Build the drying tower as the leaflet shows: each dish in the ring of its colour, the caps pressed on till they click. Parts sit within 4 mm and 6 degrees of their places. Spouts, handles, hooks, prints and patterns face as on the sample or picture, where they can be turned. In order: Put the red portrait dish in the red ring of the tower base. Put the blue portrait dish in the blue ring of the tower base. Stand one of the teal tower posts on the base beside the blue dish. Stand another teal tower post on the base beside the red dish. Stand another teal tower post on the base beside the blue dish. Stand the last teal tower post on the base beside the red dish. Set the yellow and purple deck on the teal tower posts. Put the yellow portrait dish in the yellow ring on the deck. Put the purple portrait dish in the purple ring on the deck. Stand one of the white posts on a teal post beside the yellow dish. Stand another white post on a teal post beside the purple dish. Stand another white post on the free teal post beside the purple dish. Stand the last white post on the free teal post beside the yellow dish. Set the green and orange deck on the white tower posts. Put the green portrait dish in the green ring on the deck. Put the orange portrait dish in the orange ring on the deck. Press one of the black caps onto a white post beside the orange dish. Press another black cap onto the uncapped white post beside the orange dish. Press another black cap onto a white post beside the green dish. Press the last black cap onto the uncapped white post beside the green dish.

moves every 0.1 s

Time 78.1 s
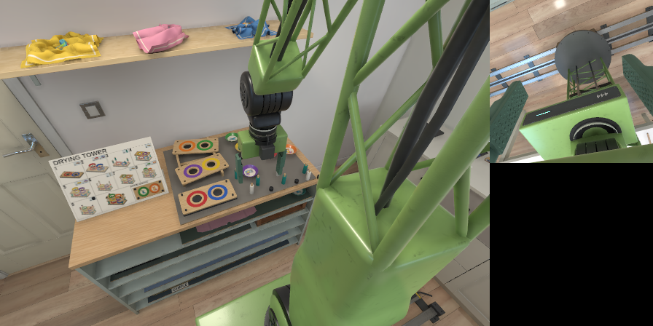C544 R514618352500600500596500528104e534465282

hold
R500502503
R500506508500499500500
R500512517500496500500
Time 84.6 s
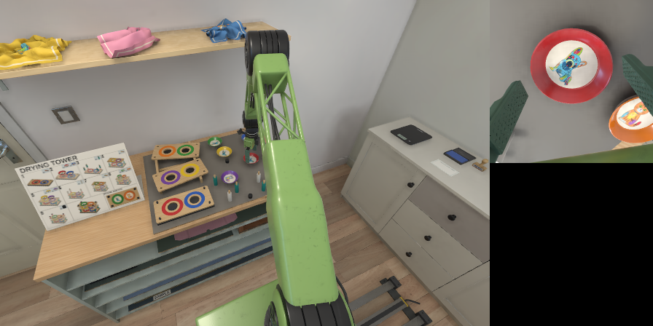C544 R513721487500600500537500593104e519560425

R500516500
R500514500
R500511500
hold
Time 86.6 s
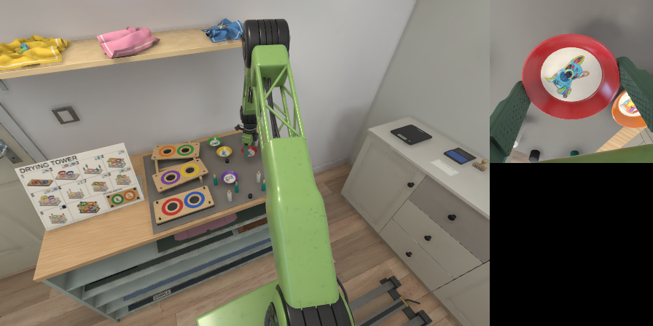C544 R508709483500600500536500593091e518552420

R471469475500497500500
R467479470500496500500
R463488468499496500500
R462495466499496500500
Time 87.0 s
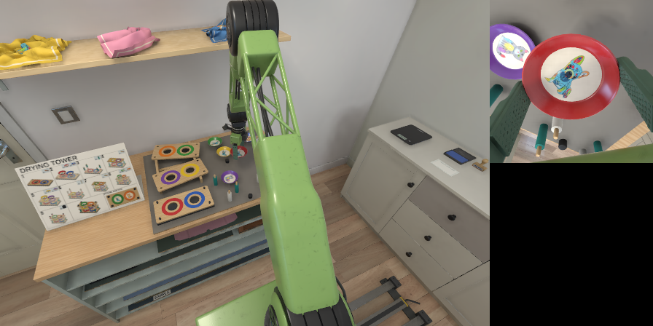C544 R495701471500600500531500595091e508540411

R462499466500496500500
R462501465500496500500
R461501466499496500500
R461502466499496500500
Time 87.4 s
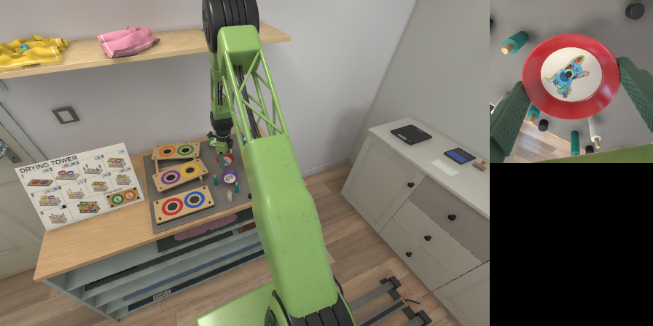C544 R476701454500600500524500597091e494535404

R462502466500496500500
R462502465500496501500
R462502465499495501500
R462501466499496500500
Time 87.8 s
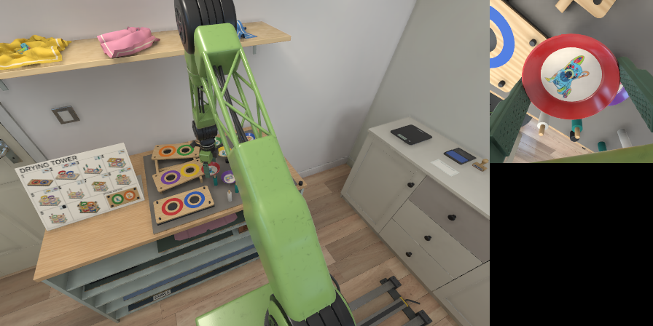C544 R459702438500600500518500598091e480533397

R461501466500496500500
R461501465500496500500
R462502466500496500500
R462502466500496500500
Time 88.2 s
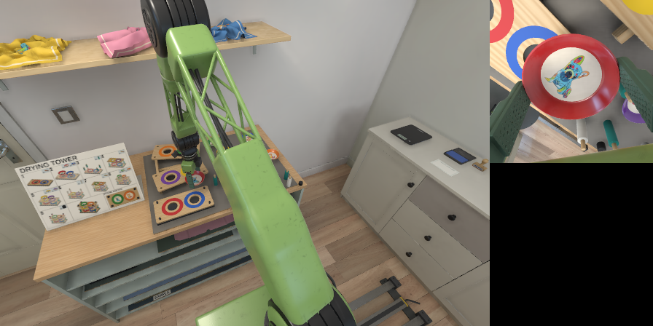C544 R442703423500600500512500599091e466532389

R462503466500496500500
R461505466499496500500
R462510467499496501500
R465515469500496501500
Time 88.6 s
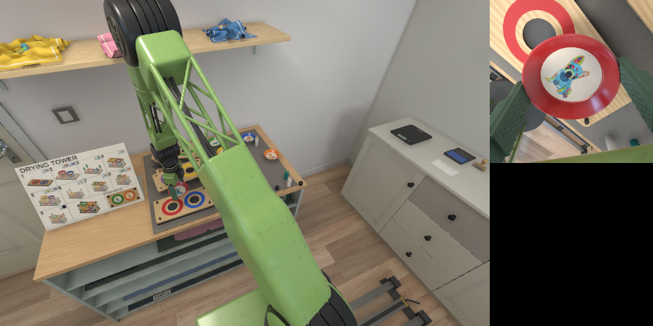C544 R425706408500600500505500600091e451533380

R472522474500497500500
R479527481500498500500
R489524490
R497516496
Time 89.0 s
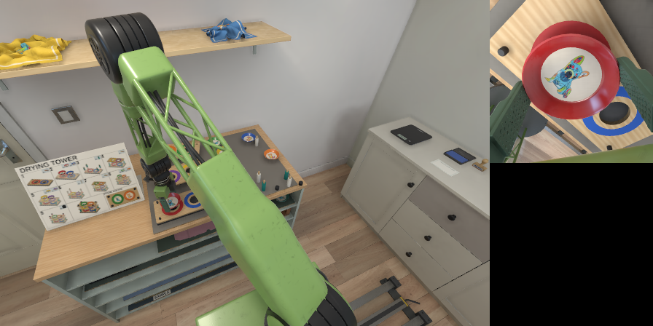C544 R417717401500600500503500600091e439541377

R499507499
hold
hold
hold
R501503501
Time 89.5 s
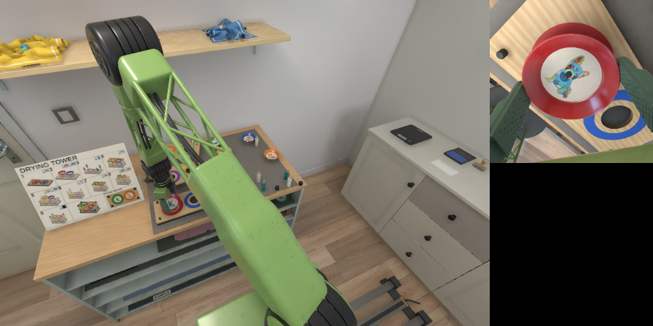C544 R417718401500600500503500600091e438543378

R501507501
R500510501
R500510500
R500508500
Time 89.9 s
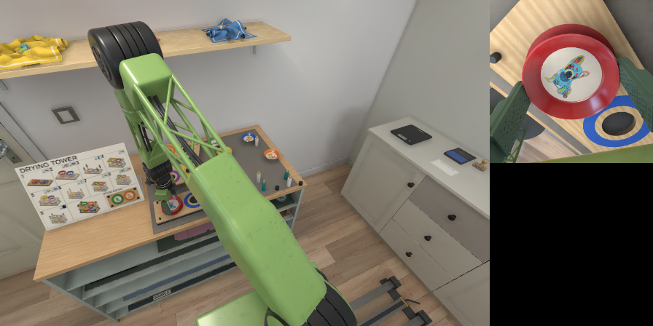C544 R417721401500600500503500600091e437546380

R500506500
R500504500
hold
hold
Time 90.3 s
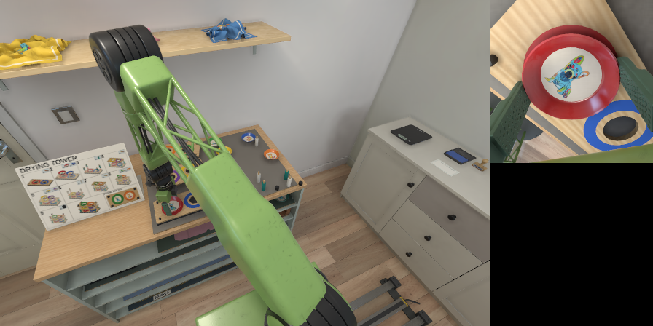C544 R417723401500600500503500600091e436548380

hold
R500501500500500500513
hold
hold
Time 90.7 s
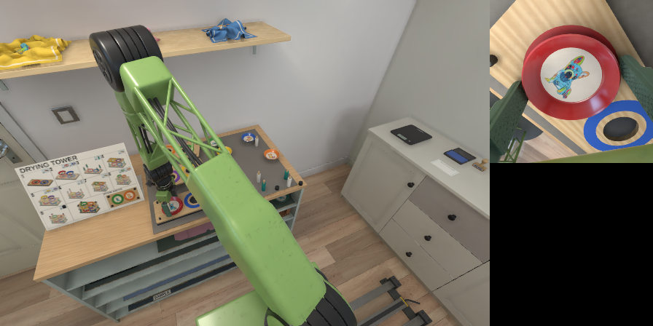C544 R417723401500600500503500600100e436548380

hold
R500498500
R500493500
R501487501
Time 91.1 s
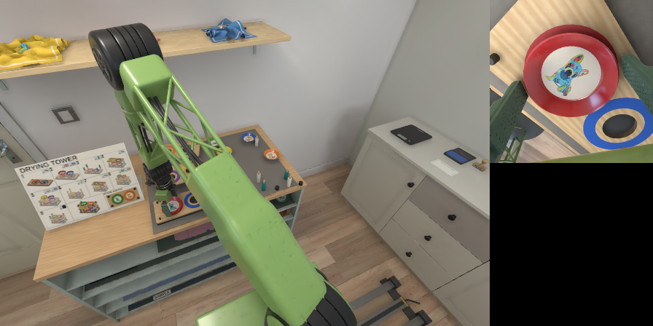C544 R417721401500600500503500600104e437547380

R503480504
R506475510
R515476522
R523482534
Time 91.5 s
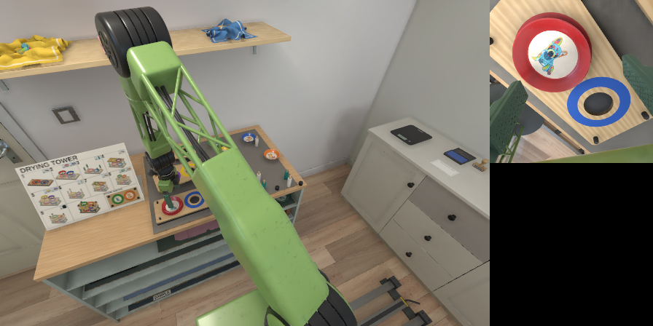C544 R422711409500600500503500600104e444539380

R528489541500501500500
R529494542
R530497543500501500500
R530500544
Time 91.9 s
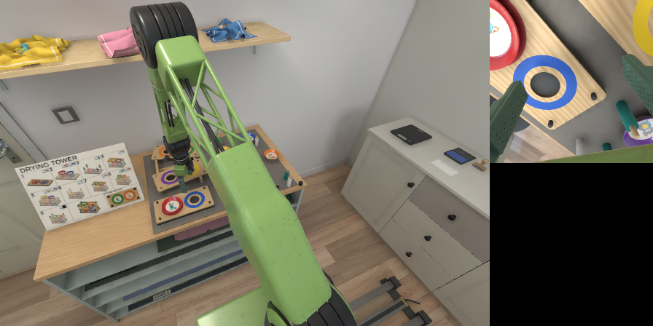C544 R435709428500600500504500600104e458538389

R530501544500501500500
R530501544
R530500544
R529500543501501500500
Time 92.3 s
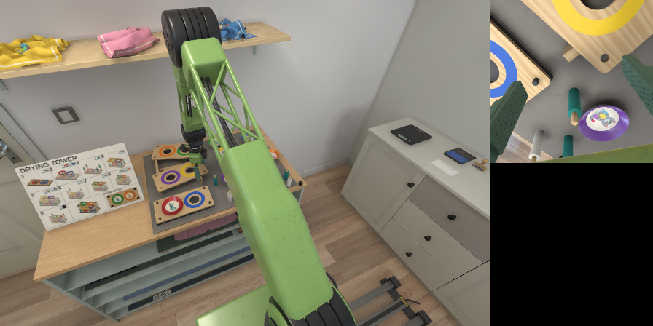C544 R447709445500600499505501600104e470542400

R529500543
R530501543500501499500
R530501544
R529500544501501500500
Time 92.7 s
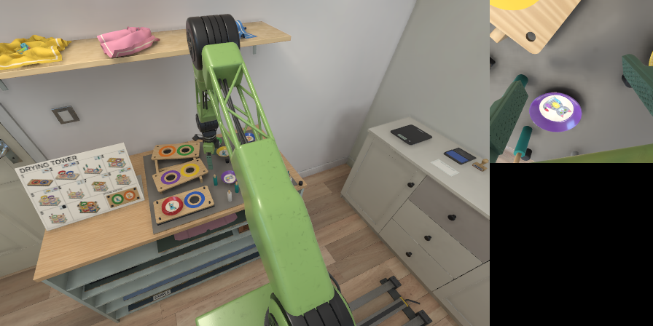C544 R462709467500600499507501600104e482547408

R529500544
R530501543500501500500
R530501544500501500500
R530500543501501500500
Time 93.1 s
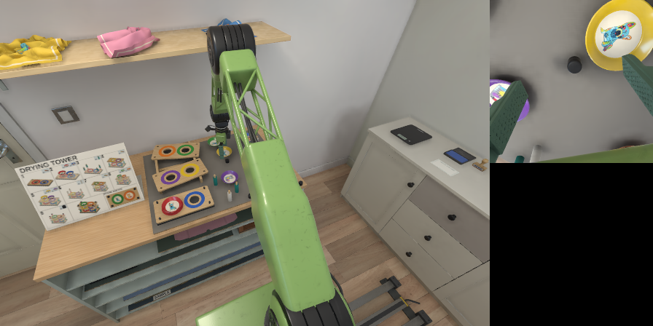C544 R475709486500600499508501600104e493554417

R529501543501501500500
R529501544
R530501544500501500500
R529500544
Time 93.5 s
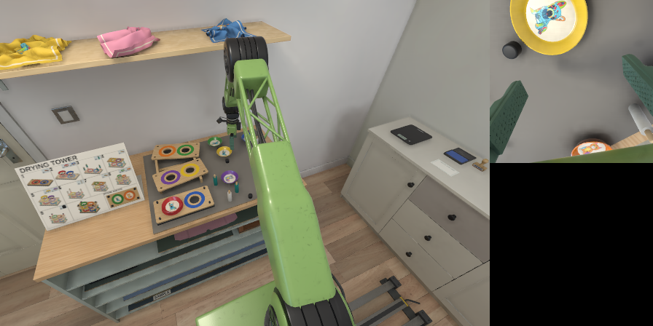C544 R488709506500600499509501600104e504564424

R529501543501501500500
R530502543
R530504543501501500500
R529508543
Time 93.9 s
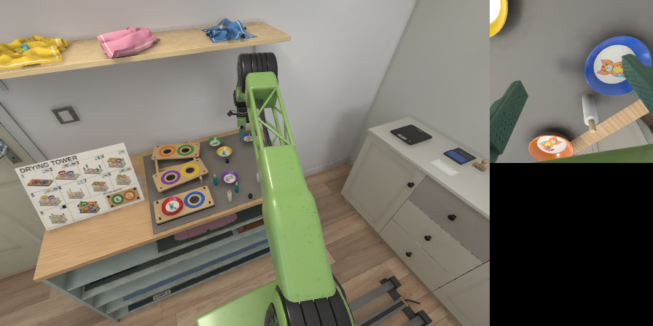C544 R502711525500600500510500599104e513577432

R525513538500501500500
R521516531
R513516519
R505514509
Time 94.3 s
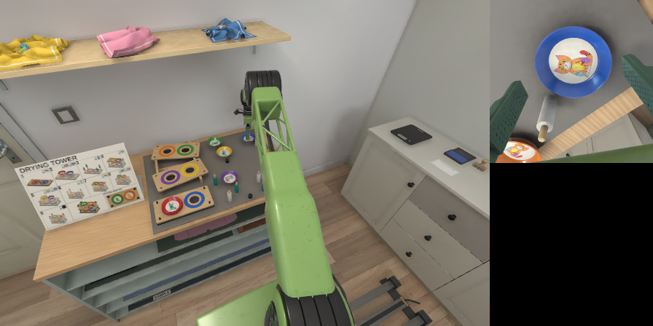C544 R509717536500600499511501599104e519594438

R501508502
hold
hold
hold
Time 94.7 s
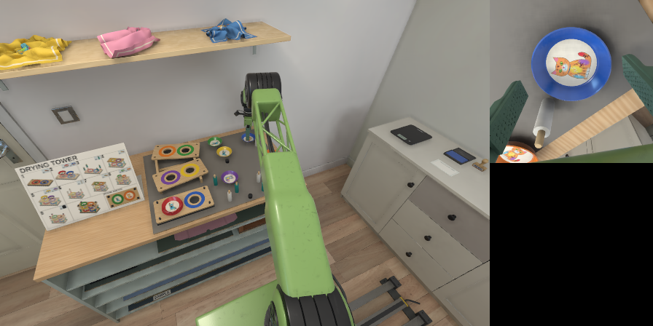C544 R509719537500600500511500599104e520596438

hold
hold
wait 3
R500504500
R500509500
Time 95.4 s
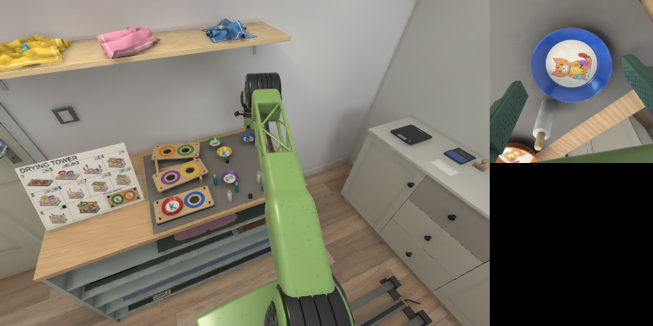C544 R509720537500600500511500599104e520596439

R500514500
R500517500501501500500
R500515500
R500511500
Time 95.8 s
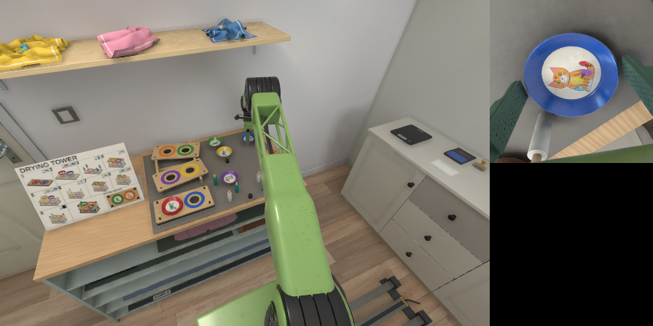C544 R509726536500600500512500599104e519600439

hold
R500501500
R500500500500500500480
R500500500
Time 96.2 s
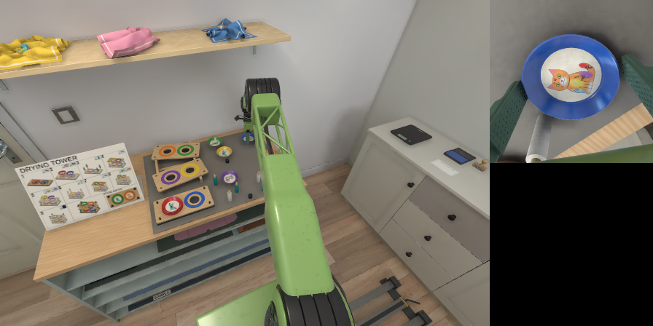C544 R509727537500600500512500599103e519601440

hold
hold
hold
hold
hold
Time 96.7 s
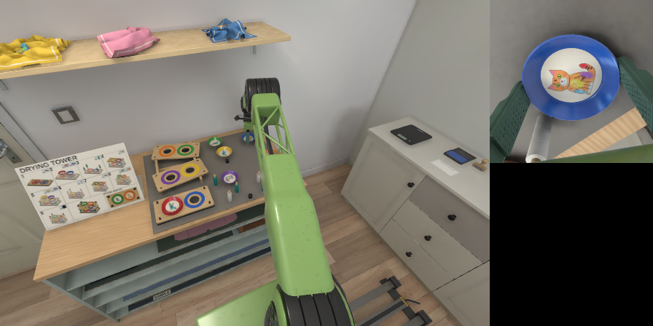C544 R509727537500600500512500599091e519601440

R500499500500500500490
R500497500
R500492500
R500485500500501500500
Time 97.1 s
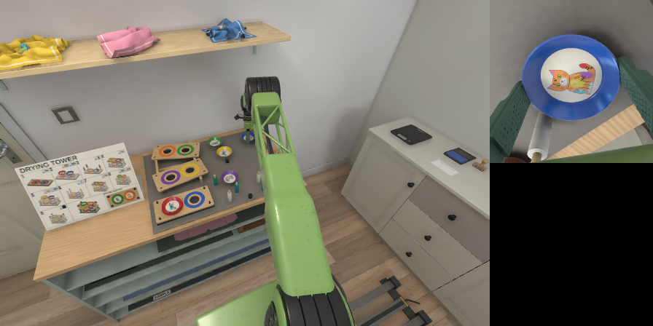C544 R509725536500600500512500599091e519600439

R499474499500506500500
R499465498499510500500
R497461495499513500500
R495463491500514500500
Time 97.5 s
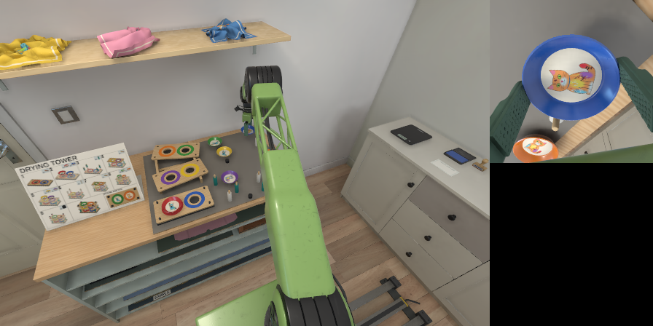C544 R508709535500600500529500596091e519589436

R493475486500512500500
R490488480500511500500
R484496472499513500500
R479496464499515500500
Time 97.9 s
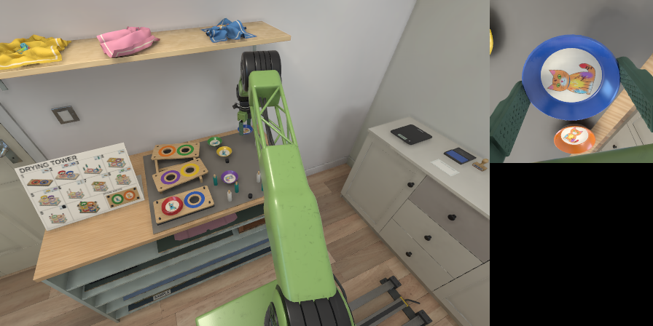C544 R503704524500600500547500588091e516576432

R477497458500517500500
R477498455500518500500
R475497454499518500500
R475497455499519500500
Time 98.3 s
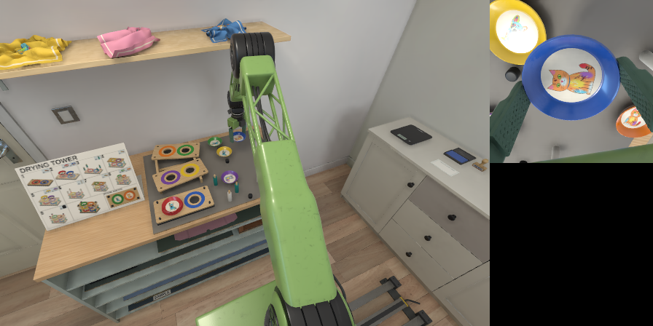C544 R493703507500600501567500574091e509561424

R475498455499519500500
R476497454499519500500
R475498454499519500500
R475498455499519500500
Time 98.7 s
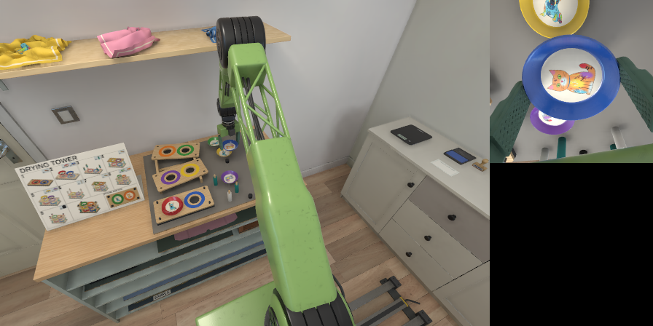C544 R481702484500600500588500548091e500549416

R475497455500518500500
R476497455500518500500
R475497455499519500500
R475498455499519500500
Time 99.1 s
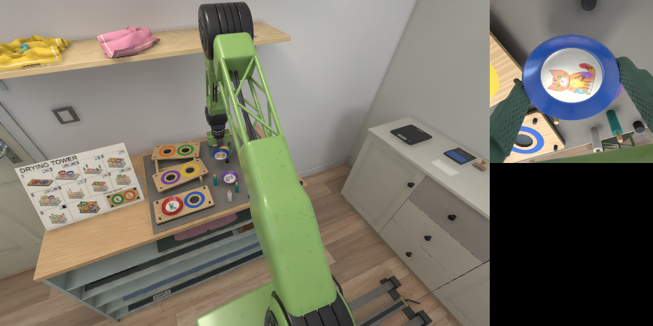C544 R470701464500600500598500520091e491541407

R476498455500519500500
R476498454500519500500
R475498455499519500500
R475497455499518500500
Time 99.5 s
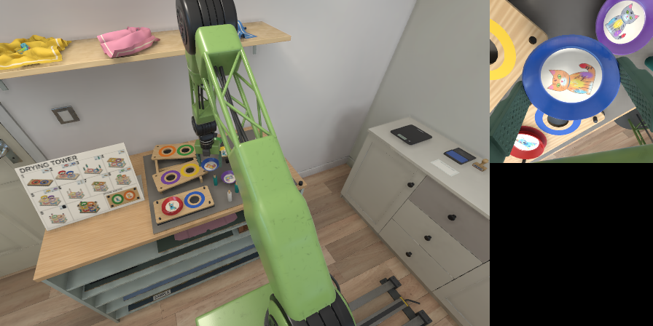C544 R459700444501600500600499491091e481534398

R475498454500518500500
R475498455500519501500
R476497456499519501500
R478498459499517500500
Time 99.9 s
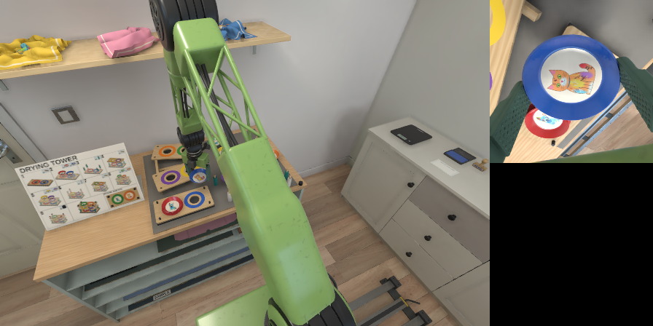C544 R449699426500600500594500466091e470529388

R482499466500514500500
R486502474500511500500
R490514482499511500500
R493527488499512500500
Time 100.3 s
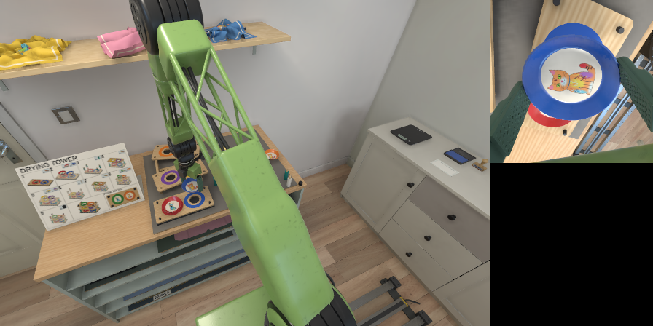C544 R442703413500600500584500446091e462529384

R496534493500513500500
R498534496500513500500
R499526499500510500500
R500517500500506500500
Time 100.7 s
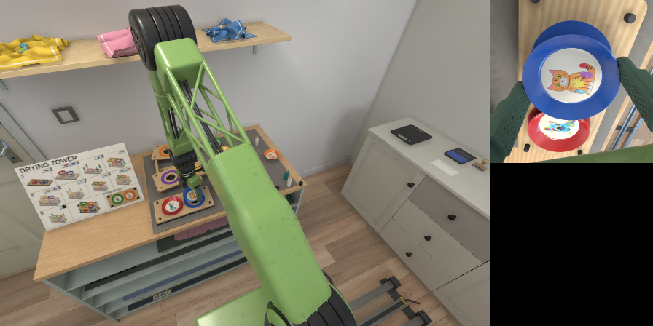C544 R442716411500600499574499433091e457540389

hold
R500501500
hold
R500500500
hold
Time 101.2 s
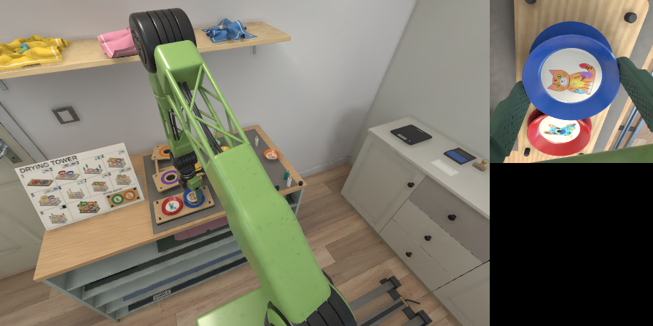C544 R441717411500600500573499432091e456541390

R500504500
R500507501
R500510501
R500510500
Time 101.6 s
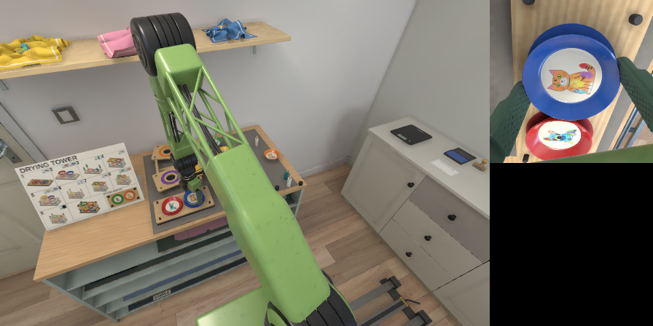C544 R441721412500600499573499432091e455544392

R500509500
R500507500
R500504500
R500501500
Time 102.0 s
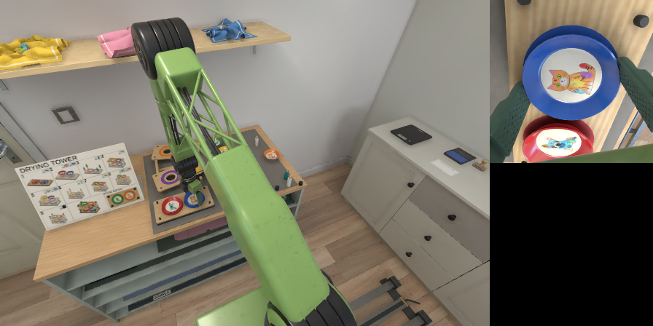C544 R442723412500600499573499432091e454547393

hold
hold
R500500500501501500513
hold
R500500500500500500500
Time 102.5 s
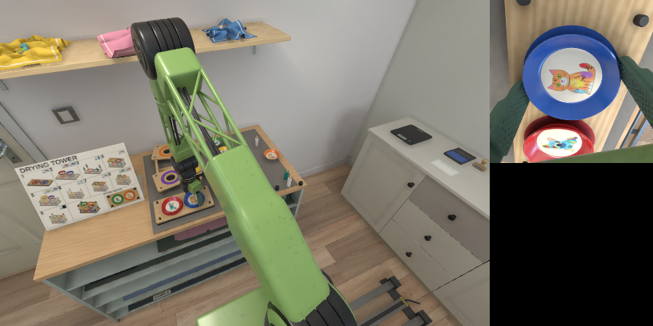C544 R441723412500600500573500431101e454546393

hold
R500497500
R500491500
R502482500
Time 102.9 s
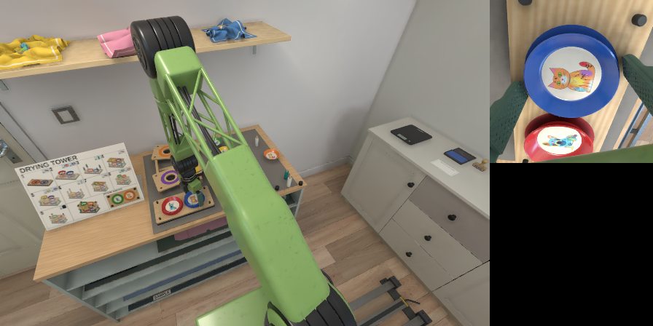C544 R442722412500600500573500431104e455545392

R505471501500499500500
R514467503500497500460
R527469506500494500460
R539476509500492500460
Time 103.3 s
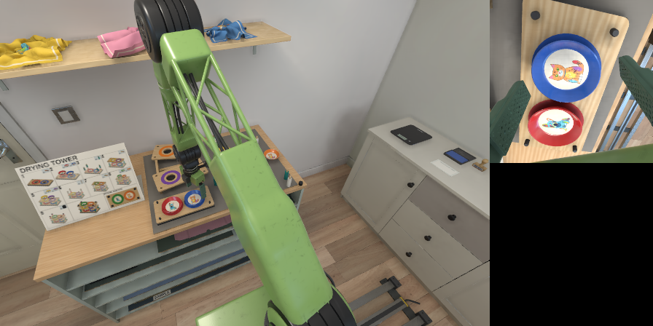C544 R448708413500600500576500435091e464533388

R546483510499490500460
R549489511499489500463
R550494512500490500500
R550497511500490500500
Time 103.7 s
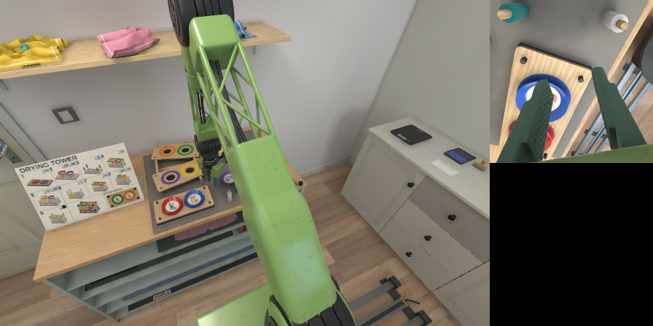C544 R470703418500600500585500448040e481527393

R550498511500489500500
R551499512500489499500
R551499511500489499500
R550499511500490500500
